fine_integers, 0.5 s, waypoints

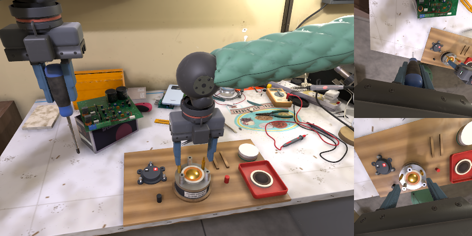R 676 -188 870, 0 0 -100, -36 -93 0, 68. L 784 45 1052, 0 1 -100, -36 -93 -1, 29. Camera 342 65 1261, 71 -43 -56, -52 -86 1
67565,-18776,86990,-30886,5745,-67,6818,78435,4477,105176,-30830,5718,44,2884

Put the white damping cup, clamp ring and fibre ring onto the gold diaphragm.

68293,-31261,85175,-30885,5759,-42,6818,78464,4420,105167,-30828,5726,49,0
